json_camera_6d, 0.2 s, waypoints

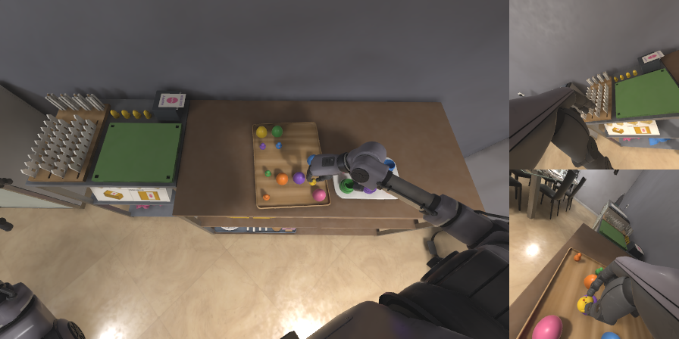R 224 35 786, 0 38 92, -98 -17 7, 1, tips 15 35 125, 22 60 125, 5 44 69, -12 41 61, -27 39 55. L -583 80 492, 0 38 92, 49 81 -33, 96, tips 15 12 123, 26 -105 124, 5 -106 125, -16 -106 122, -40 -102 103. Camera 851, 0 -38 -92
{"right": {"position": [0.224, 0.035, 0.786], "rotation": [-0.182, 0.908, -0.376, -0.983, -0.168, 0.070], "gripper": 0.001, "thumb": [0.015, 0.035, 0.125], "index": [0.022, 0.060, 0.125], "middle": [0.005, 0.044, 0.069], "ring": [-0.012, 0.041, 0.061], "little": [-0.027, 0.039, 0.055]}, "left": {"position": [-0.583, 0.080, 0.492], "rotation": [0.873, -0.451, 0.185, 0.487, 0.807, -0.334], "gripper": 0.096, "thumb": [0.015, 0.012, 0.123], "index": [0.026, -0.105, 0.124], "middle": [0.005, -0.106, 0.125], "ring": [-0.016, -0.106, 0.122], "little": [-0.040, -0.102, 0.103]}}

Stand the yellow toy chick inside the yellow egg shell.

{"right": {"position": [0.279, 0.016, 0.794], "rotation": [-0.182, 0.909, -0.375, -0.983, -0.169, 0.069], "gripper": 0.000, "thumb": [0.016, 0.041, 0.123], "index": [0.022, 0.054, 0.124], "middle": [0.005, 0.044, 0.069], "ring": [-0.011, 0.041, 0.061], "little": [-0.027, 0.039, 0.055]}, "left": {"position": [-0.584, 0.080, 0.491], "rotation": [0.873, -0.450, 0.186, 0.487, 0.807, -0.333], "gripper": 0.096, "thumb": [0.015, 0.012, 0.123], "index": [0.026, -0.105, 0.124], "middle": [0.005, -0.106, 0.125], "ring": [-0.016, -0.106, 0.122], "little": [-0.040, -0.102, 0.103]}}
